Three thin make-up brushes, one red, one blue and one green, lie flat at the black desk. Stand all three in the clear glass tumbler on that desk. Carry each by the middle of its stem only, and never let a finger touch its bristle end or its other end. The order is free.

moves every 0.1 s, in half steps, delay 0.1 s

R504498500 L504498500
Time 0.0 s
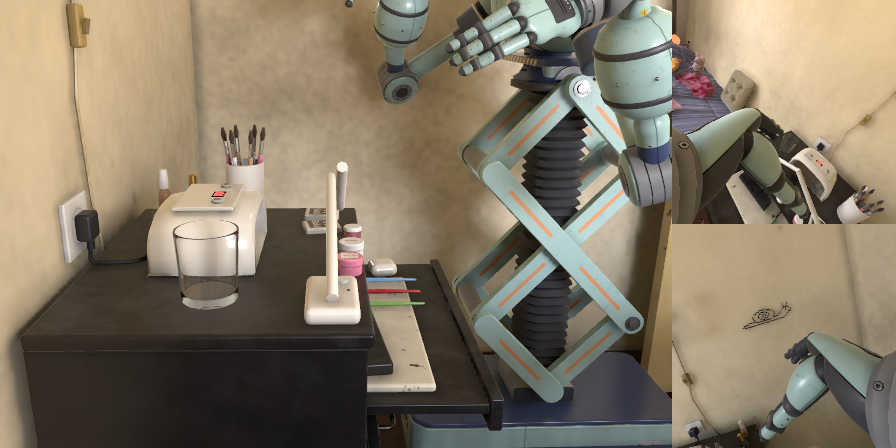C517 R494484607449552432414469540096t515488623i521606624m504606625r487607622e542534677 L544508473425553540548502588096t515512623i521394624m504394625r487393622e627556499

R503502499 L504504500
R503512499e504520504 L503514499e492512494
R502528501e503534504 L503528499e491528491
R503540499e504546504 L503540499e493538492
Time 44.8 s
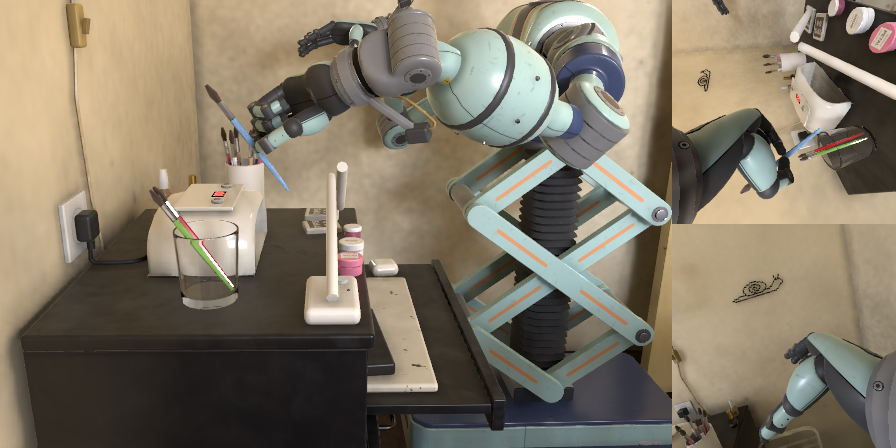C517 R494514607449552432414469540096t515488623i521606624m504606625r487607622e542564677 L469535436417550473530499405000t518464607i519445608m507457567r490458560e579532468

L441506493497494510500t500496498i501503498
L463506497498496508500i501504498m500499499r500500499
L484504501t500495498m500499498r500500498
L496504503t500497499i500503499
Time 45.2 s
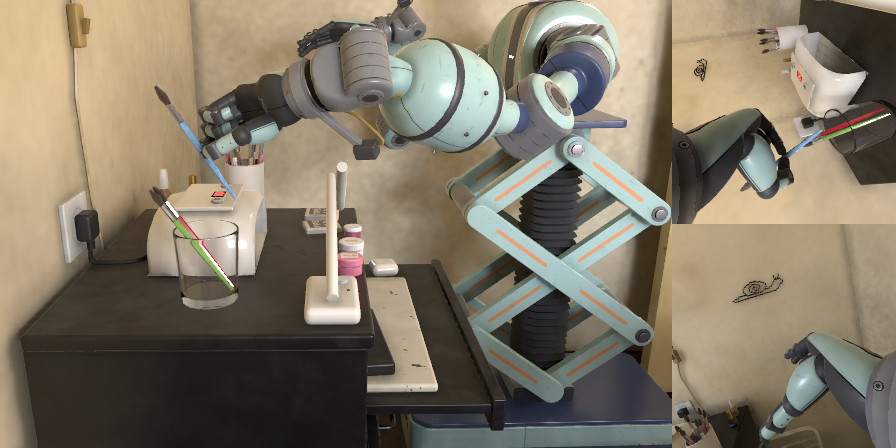C517 R494514607449552432414469540096t515488623i521606624m504606625r487607622e542564677 L459536435415545471533500405000t518464606i519445608m507456566r490458559e569529474

Lt500498499i500502499m499500500r499500500
Lm500500501r500500501
Lm500500502r500500502
L508504502500498504500
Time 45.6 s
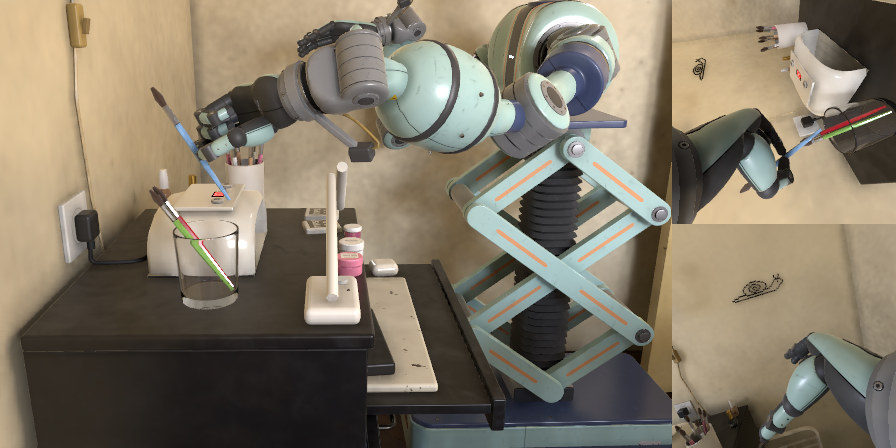C517 R494514607449552432414469540096t515488623i521606624m504606625r487607622e542564677 L458536435415544470533500406000t518464607i519445608m506456567r490458559e568529474

L508510502498498508500
L509522500496498513500
L507536499493498519500
L508550497494498517500
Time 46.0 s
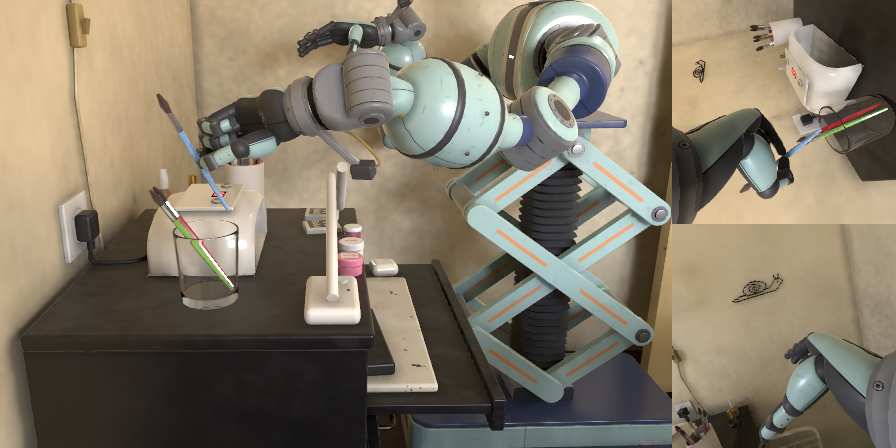C517 R494514607449552432414469540096t515488623i521606624m504606625r487607622e542564677 L458541434412535468534500406000t518464607i519445608m506456567r490458560e573537473

L507556499496498512500
L506554501
L505548503499500502500
L507538504
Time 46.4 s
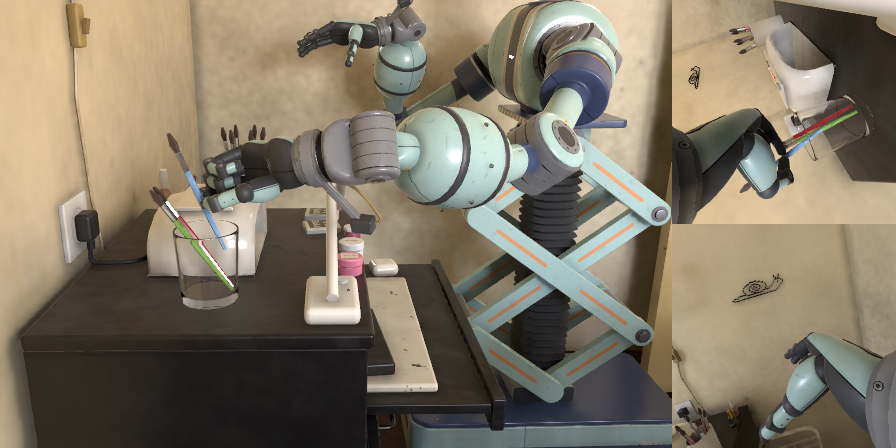C517 R494514607449552432414469540096t515488623i521606624m504606625r487607622e542564677 L459552434410530467534500406000t518464607i519445608m506456567r490458560e574544475

L506530505
L505520503
L505510503
L505504503
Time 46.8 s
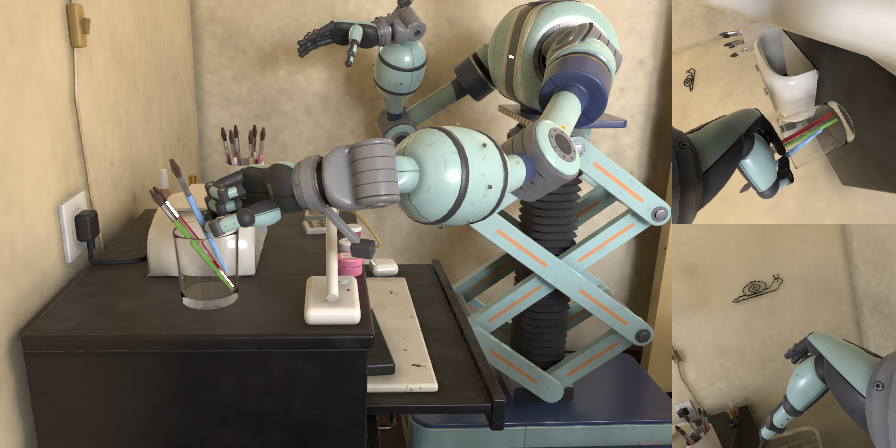C517 R494514607449552432414469540096t515488623i521606624m504606625r487607622e542564677 L459558434410530467534500406000t518464607i519445608m506456567r490458560e574546476

hold
hold
hold
hold
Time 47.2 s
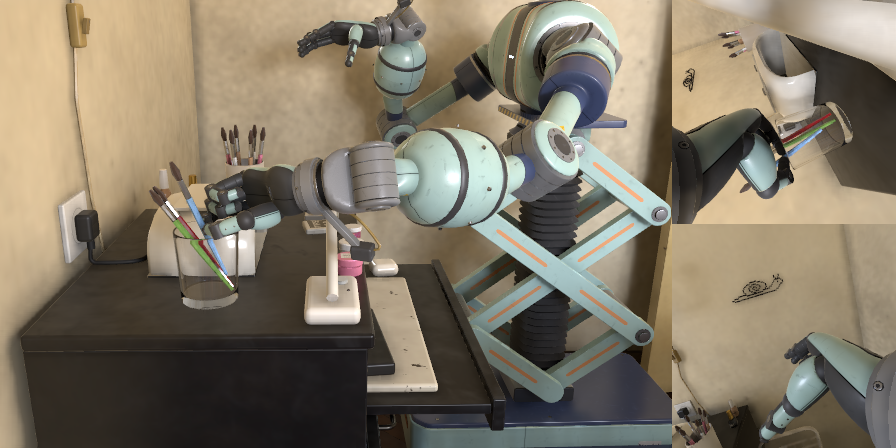C517 R494514607449552432414469540096t515488623i521606624m504606625r487607622e542564677 L458558434410530467534500406000t518464607i519445608m506456567r490458560e574546476

hold
hold
L507496504
hold
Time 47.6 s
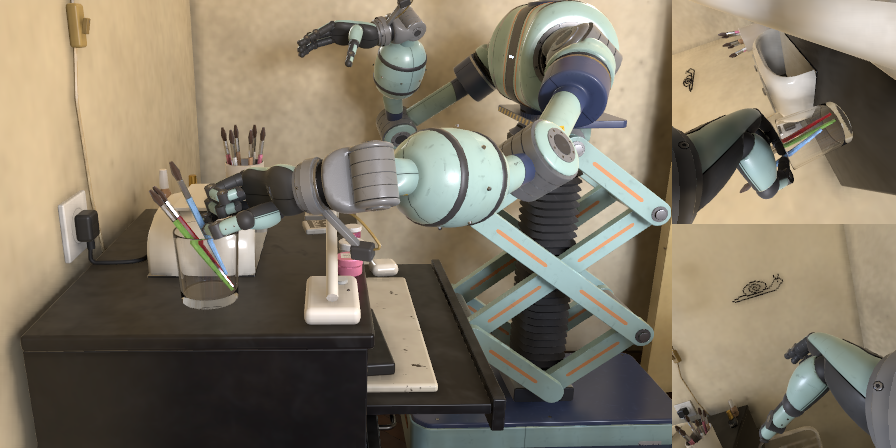C517 R494514607449552432414469540096t515488623i521606624m504606625r487607622e542564677 L459558434410530467534500406000t518464607i519445608m506456567r490458560e574546476

hold
hold
Lt500499499i500501499
Lt499500500i500501500
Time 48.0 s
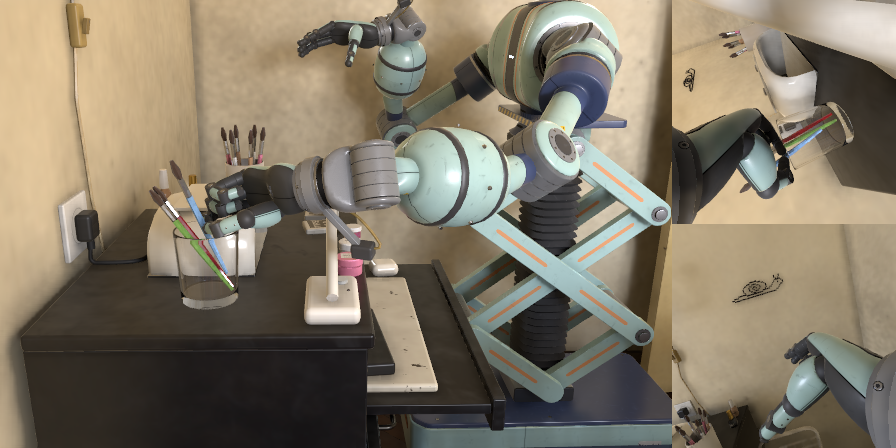C517 R494514607449552432414469540096t515488623i521606624m504606625r487607622e542564677 L459558434410530467534500406000t518464607i519445608m506456567r490458560e574546476

Lt500501500i500499500
hold
Lt501502500i500498500
Lt500504500i499495500m500500502r500501502
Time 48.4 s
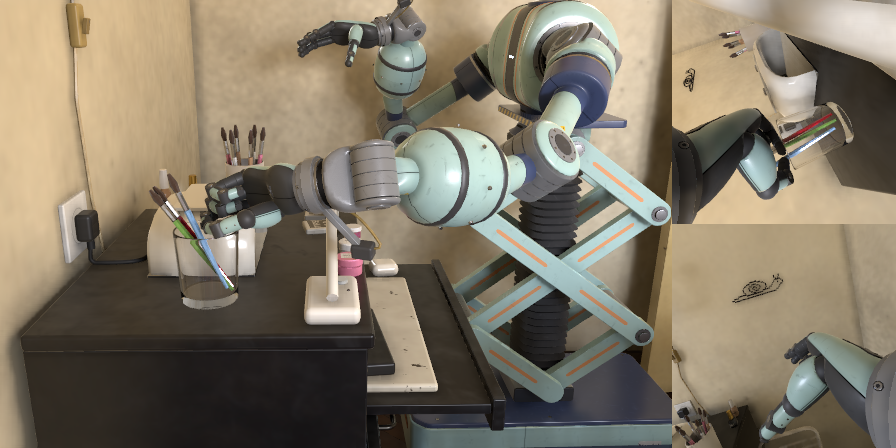C517 R494514607449552432414469540096t515488623i521606624m504606625r487607622e542564677 L459558434410530467534500406000t518465606i519443608m506456568r490458560e574546476

Lt500507501i499492500m500501504r500501504
Lt499509500i498490500r500501504
Lt499508501i499491500m500501503r500501503
Lt499504500m500500503r500500502
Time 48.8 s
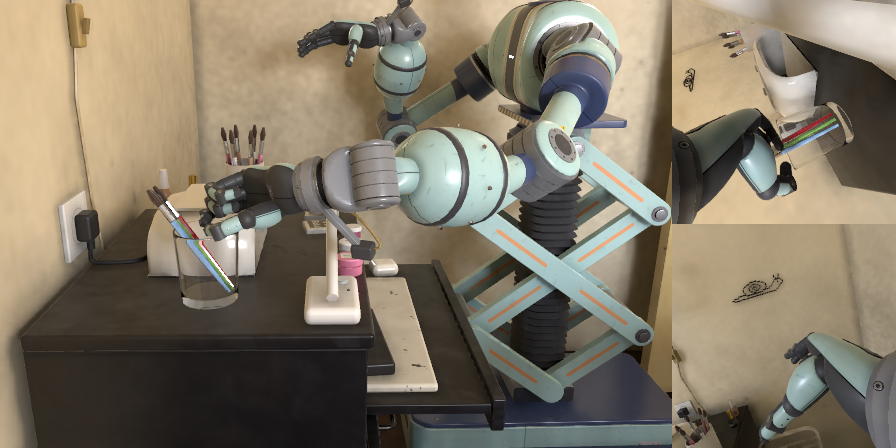C517 R494514607449552432414469540096t515488623i521606624m504606625r487607622e542564677 L459558434410530467534500406014t517474607i517433608m506457572r490460565e574546476

hold
Lt500500499r500500501
L507496504
L511490505
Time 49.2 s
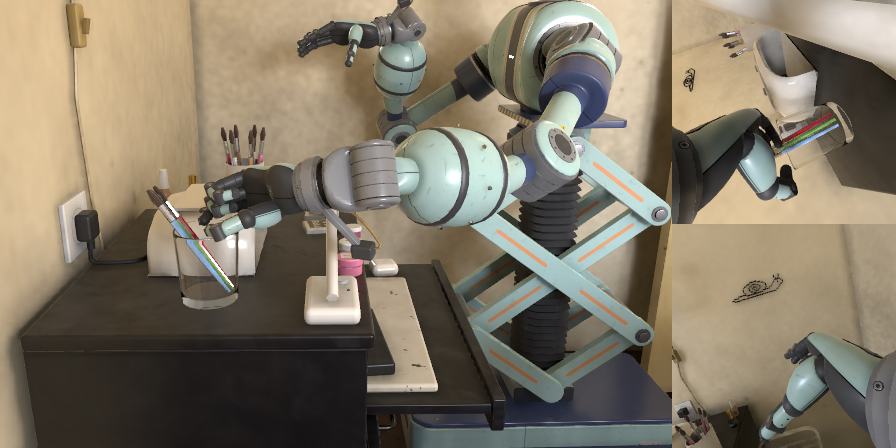C517 R494514607449552432414469540096t515488623i521606624m504606625r487607622e542564677 L459557434410530467534500406017t517475606i517430608m506457574r490460566e574546476

L520480505
L530470508
L538456513502500496500e529490483
L546444516504500491500e538478479
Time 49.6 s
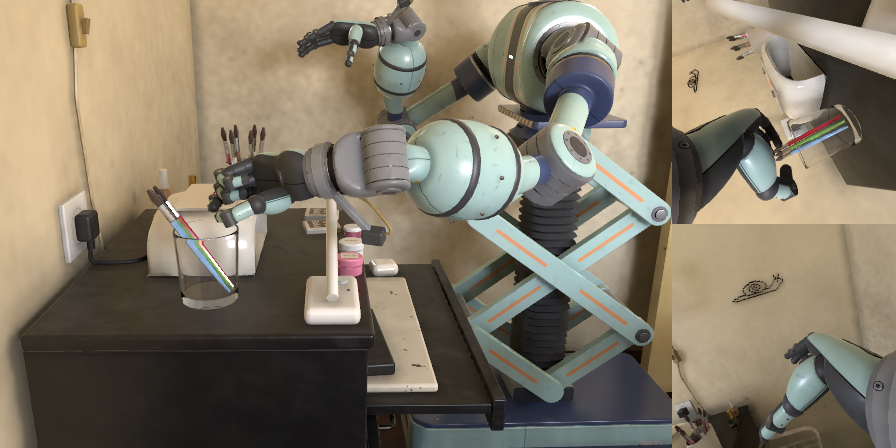C517 R494514607449552432414469540096t515488623i521606624m504606625r487607622e542564677 L464551436411531467534500406017t517475606i517430608m506457574r490460566e582546472

L555434519505500485500e536464473
L561428522508502479500
L564422523511502474500
L566422524513500471500
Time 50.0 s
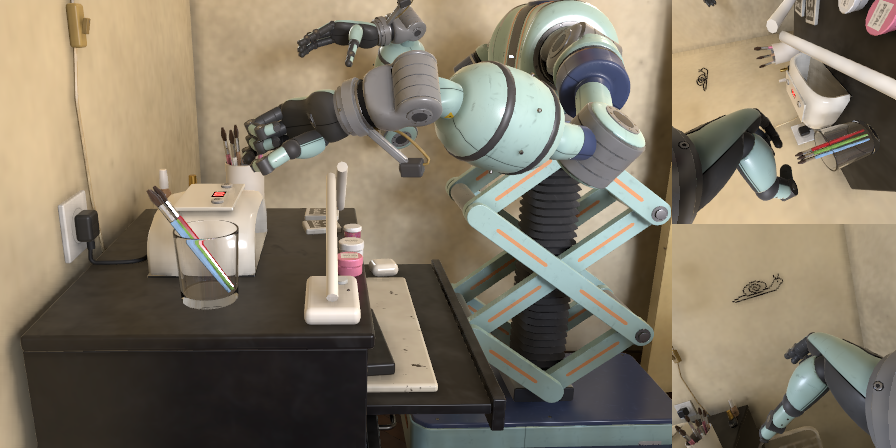C517 R494514607449552432414469540096t515488623i521606624m504606625r487607622e542564677 L476536440417547470534500406017t517475606i517430608m506457574r490460566e593535465

L565426522512500472500
L558434518511502474500
L545450513508502479500
L530468511506500487500
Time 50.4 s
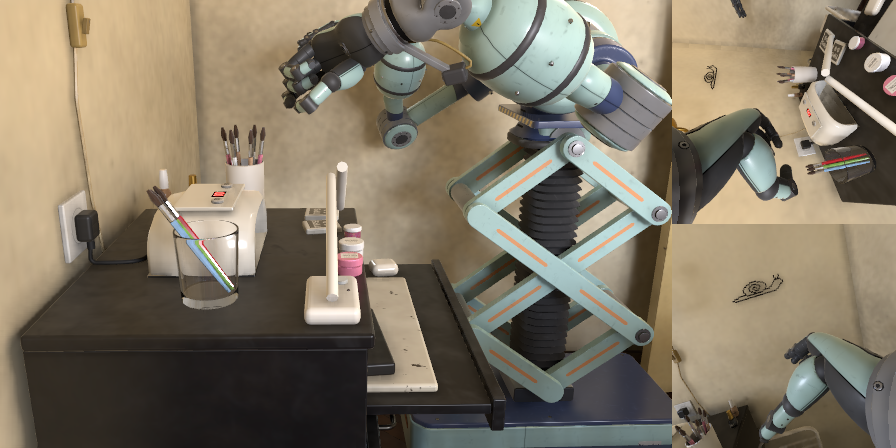C517 R494514607449552432414469540096t515488623i521606624m504606625r487607622e542564677 L487522444428564474534500406017t517475606i517430608m506457574r490460566e596524462

L519486507504500493500
L512496504
hold
hold
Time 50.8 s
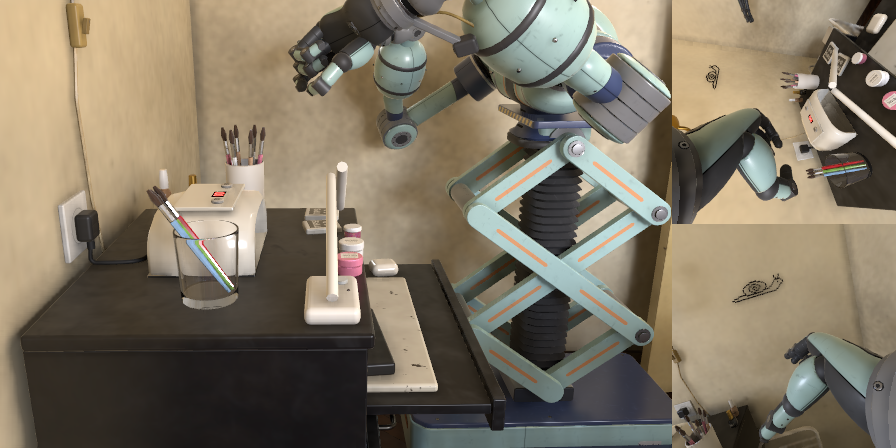C517 R494514607449552432414469540096t515488623i521606624m504606625r487607622e542564677 L489520445430567475534500406017t517475606i517430608m506457574r490460566e595523462

hold
hold
hold
L508504502
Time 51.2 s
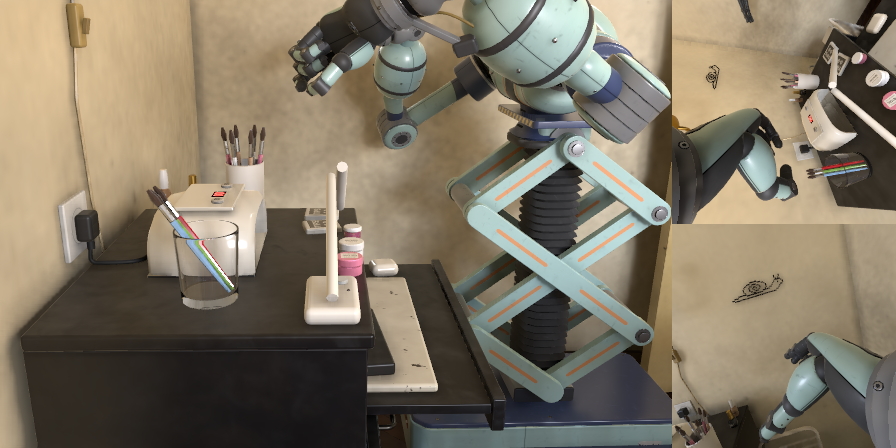C517 R494514607449552432414469540096t515488623i521606624m504606625r487607622e542564677 L489520445430567475534500406017t517475606i517430608m506457574r490460566e595523462

hold
hold
L507502499
hold
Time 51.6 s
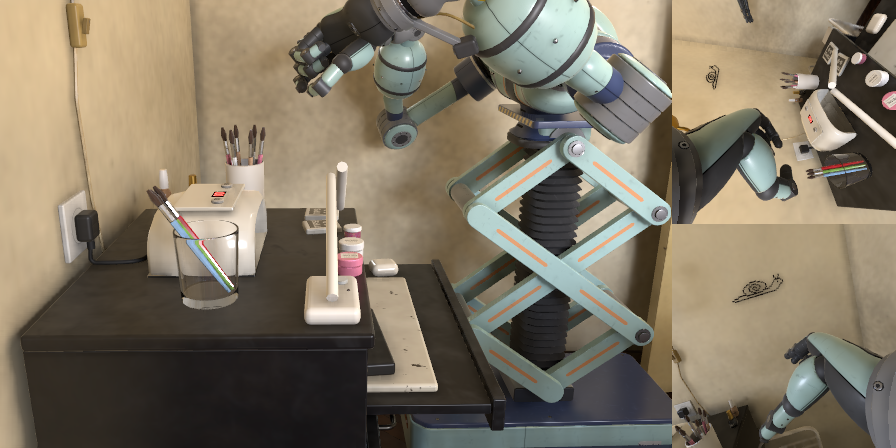C517 R494514607449552432414469540096t515488623i521606624m504606625r487607622e542564677 L489520445430567475534500406017t517475606i517430608m506457574r490460566e596523462

hold
hold
hold
hold
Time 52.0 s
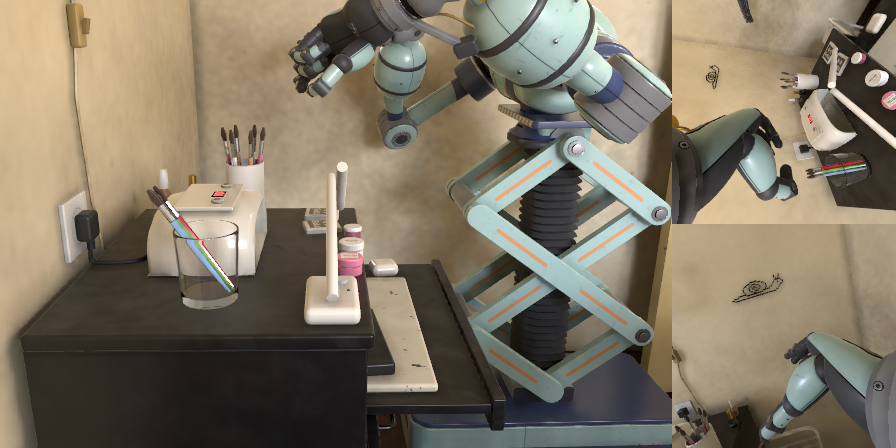C517 R494514607449552432414469540096t515488623i521606624m504606625r487607622e542564677 L489520445430567475534500406017t517475606i517430608m506457574r490460566e596523462

hold
hold
hold
hold
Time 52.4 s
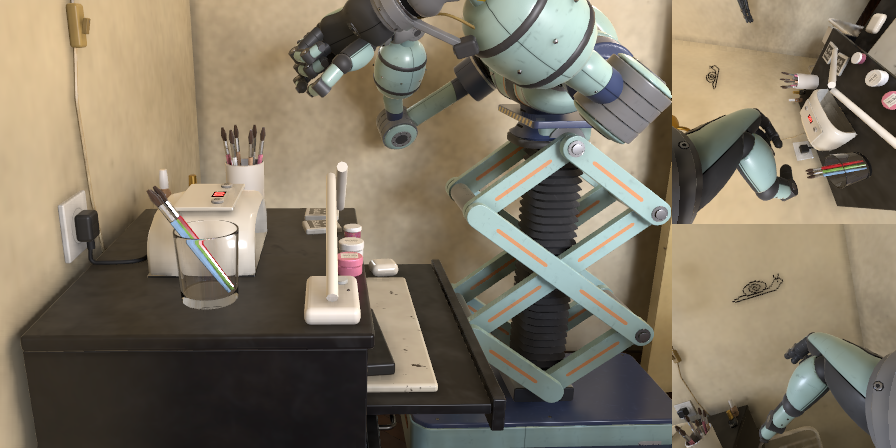C517 R494514607449552432414469540096t515488623i521606624m504606625r487607622e542564677 L489520445430567475534500406017t517475606i517430608m506457574r490460566e596523462

hold
hold
hold
hold
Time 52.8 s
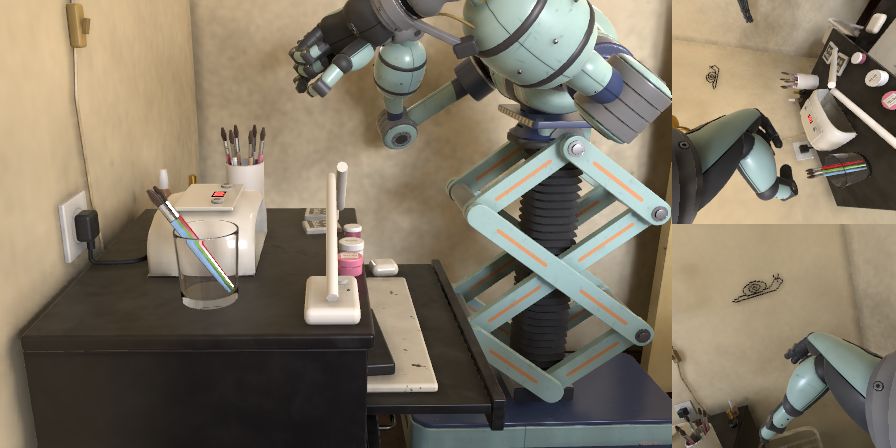C517 R494514607449552432414469540096t515488623i521606624m504606625r487607622e542564677 L489520445430567475534500406017t517475606i517430608m506457574r490460566e596523462

done
